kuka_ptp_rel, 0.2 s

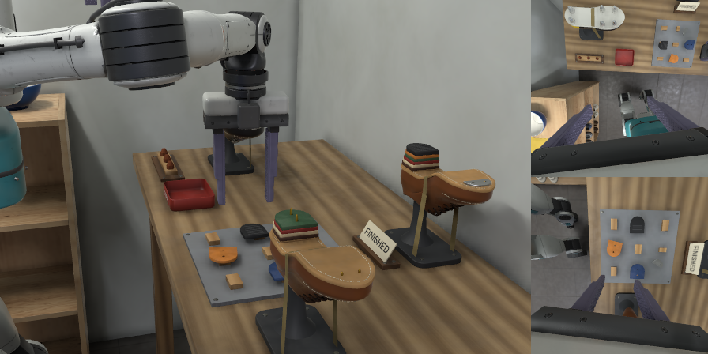R joints 108 57 -108 106 -81 85 -24, 445 -286 157, 0 0 -100, 95 -32 0, 67. L joints 153 35 -111 99 141 -101 59, 336 161 430, 0 0 -100, 0 -100 0, 128. Torso joints 348. Camera 29 -1131 531, 44 83 -34, 88 -47 2

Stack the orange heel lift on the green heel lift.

R: PTP_REL {A1 -3.73, A2 -4.45, A3 -0.63, A4 1.23, A5 -2.55, A6 -4.16, A7 7.55}
L: PTP_REL {A1 0.02, A2 0.10, A3 -0.01, A4 0.06, A5 -0.01, A6 0.00, A7 -0.01}
